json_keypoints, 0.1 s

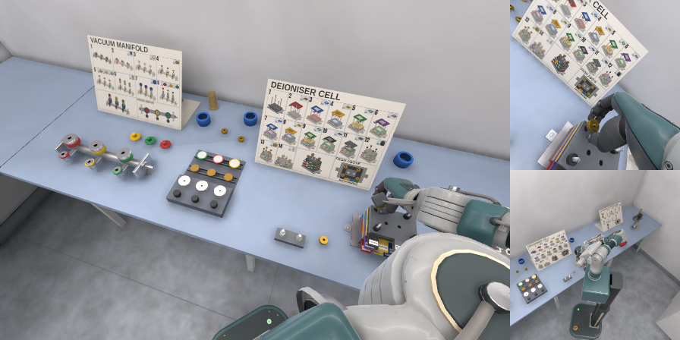R 216 -475 134, 1 0 -100, 80 -59 1, 16, tips 15 31 124, 25 61 125, 7 63 125, -10 43 56, -22 42 51. Base. Head -27 55. Camera 114 -39 717, 51 -26 -82, -45 -89 0
{"arm": {"points": [215.2, -474.8, 254.2, 201.9, -464.0, 134.1, 230.8, -485.4, 134.3], "thumb": [14.6, 31.0, 124.0], "index": [24.7, 61.2, 125.0], "middle": [6.8, 62.7, 125.0], "ring": [-10.0, 42.8, 55.5], "little": [-22.0, 42.1, 50.6]}, "base": [0.0, 0.0, 0.000], "head": [-0.468, 0.961]}

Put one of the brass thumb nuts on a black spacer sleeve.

{"arm": {"points": [214.6, -474.8, 253.9, 206.7, -469.4, 133.8, 223.9, -481.6, 134.0], "thumb": [16.6, 43.0, 121.0], "index": [22.7, 54.2, 123.0], "middle": [5.8, 56.7, 123.0], "ring": [-10.2, 42.4, 55.9], "little": [-21.5, 42.2, 51.3]}, "base": [-0.1, 0.1, 0.000]}
